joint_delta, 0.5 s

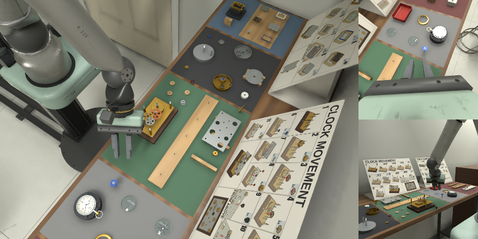R joints 19 18 22 136 -84 41 -44, 449 -118 939, 30 -55 -78, -88 -48 0, 22. Torso joints 516. Base. Camera 693 -234 1586, -23 39 -89, 85 53 1

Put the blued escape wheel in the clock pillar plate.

R548552470462482496517500 B500500500
